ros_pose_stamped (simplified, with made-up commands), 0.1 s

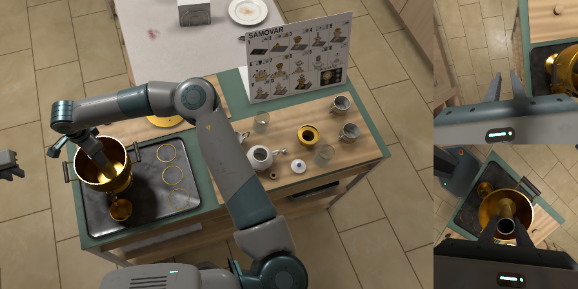R 584 140 237, 0 0 -100, 86 51 0, 43. L 607 403 216, 13 0 -99, 1 -100 0, 26. Base. Camera 52 -95 1294, 40 -12 -91, -29 -96 0
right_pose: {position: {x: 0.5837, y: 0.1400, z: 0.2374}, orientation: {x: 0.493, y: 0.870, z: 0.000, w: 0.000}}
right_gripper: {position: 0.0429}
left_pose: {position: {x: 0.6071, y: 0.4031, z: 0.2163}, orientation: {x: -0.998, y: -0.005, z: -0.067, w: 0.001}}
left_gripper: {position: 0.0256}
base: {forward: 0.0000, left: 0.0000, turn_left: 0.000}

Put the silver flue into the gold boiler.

right_pose: {position: {x: 0.5835, y: 0.1405, z: 0.2364}, orientation: {x: 0.493, y: 0.870, z: 0.000, w: 0.001}}
right_gripper: {position: 0.0559}
left_pose: {position: {x: 0.6071, y: 0.4032, z: 0.2163}, orientation: {x: -0.998, y: -0.005, z: -0.067, w: 0.001}}
base: {forward: 0.0000, left: -0.0002, turn_left: 0.000}
